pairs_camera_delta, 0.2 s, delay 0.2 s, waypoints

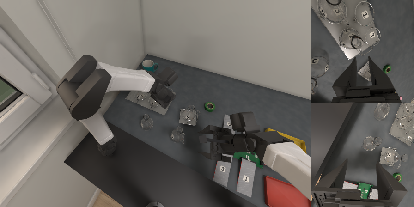R 185 160 573, -35 28 89, 13 -93 35, 75. L 23 -49 746, 25 22 94, 66 -75 0, 32. Camera 1493, 0 -54 -84

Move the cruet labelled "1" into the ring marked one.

R: position x=+0 y=+0 z=+0 | L: position x=+1 y=+3 z=+1
